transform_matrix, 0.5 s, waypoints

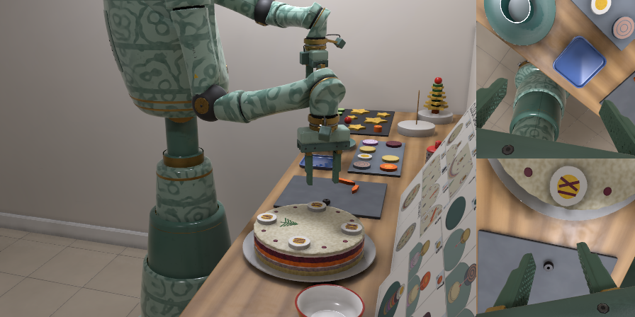R 309 -445 952, 0 0 -100, -100 3 0, 50. L 412 -11 1072, 0 0 -100, 0 -100 0, 110. Base. Camera -25 -1534 1391, 12 94 -32, 99 -14 -3
right matrix: -0.028 -1.000 0.003 0.309 -1.000 0.028 -0.004 -0.445 0.004 -0.003 -1.000 0.952; gripper: 0.050
left matrix: 1.000 0.000 -0.001 0.412 0.000 -1.000 0.001 -0.011 -0.001 -0.001 -1.000 1.072; gripper: 0.110
base: 0.000 0.000 0.000

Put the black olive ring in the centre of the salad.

right matrix: -0.218 -0.976 0.003 0.338 -0.976 0.218 0.001 -0.385 -0.002 -0.003 -1.000 0.906; gripper: 0.041
left matrix: 1.000 0.000 0.000 0.412 0.000 -1.000 0.000 -0.011 0.000 0.000 -1.000 1.072
